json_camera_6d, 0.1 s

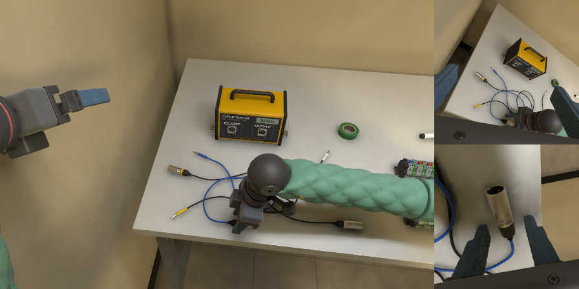R 52 193 842, -26 63 73, -8 74 -67, 41. L -221 -54 491, 23 -24 94, 92 -25 -29, 110. Camera 775, 1 -67 -74
{"right": {"position": [0.052, 0.193, 0.842], "rotation": [0.961, 0.237, 0.141, -0.084, 0.740, -0.667], "gripper": 0.041}, "left": {"position": [-0.221, -0.054, 0.491], "rotation": [-0.305, -0.939, -0.159, 0.923, -0.251, -0.292], "gripper": 0.110}}

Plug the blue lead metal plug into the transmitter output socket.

{"right": {"position": [0.050, 0.197, 0.845], "rotation": [0.961, 0.238, 0.142, -0.084, 0.740, -0.667], "gripper": 0.041}, "left": {"position": [-0.221, -0.054, 0.492], "rotation": [-0.306, -0.939, -0.159, 0.923, -0.251, -0.291], "gripper": 0.110}}
